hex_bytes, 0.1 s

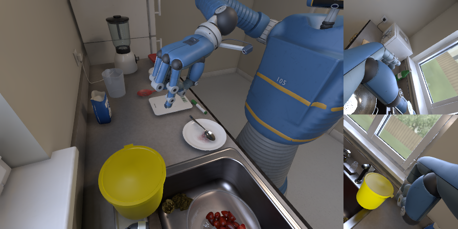R -10 307 442, -36 91 -21, -68 -41 -61, 0, tips 37 70 129, 32 77 198, 10 70 120, -19 65 106. L 306 202 -47, -89 18 -42, -45 -15 88, 154, tips 26 17 196, 37 -167 198, 7 -168 200, -22 -169 194. Camera 574, 0 63 77, 100 0 0

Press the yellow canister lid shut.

7FA7F17F8800800800FFF800800800800800800800800800800800800800800800800800800000800800800800800800800800800800800800
